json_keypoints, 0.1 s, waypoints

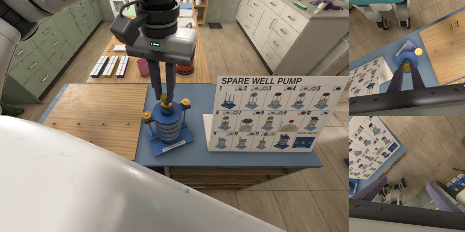R 361 -400 1201, 0 0 -100, -48 -88 0, 128. L 368 154 1091, 0 0 -100, -10 99 0, 22. Base. Head 23 54. Camera 137 28 1360, 54 23 -81, 39 -92 0
{"right": {"points": [361.4, -399.6, 1320.8, 396.5, -334.5, 1200.7, 325.8, -464.5, 1200.8]}, "left": {"points": [367.6, 153.9, 1210.5, 365.4, 175.0, 1090.6, 369.8, 133.4, 1090.5]}, "base": [0.0, 0.0, 0.000], "head": [0.398, 0.950]}

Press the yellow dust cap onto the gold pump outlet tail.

{"right": {"points": [361.6, -400.3, 1320.9, 396.5, -335.1, 1200.9, 326.6, -465.5, 1200.9]}, "left": {"points": [377.9, 152.9, 1206.0, 376.7, 169.8, 1086.1, 379.9, 136.8, 1086.0]}, "head": [0.383, 0.933]}
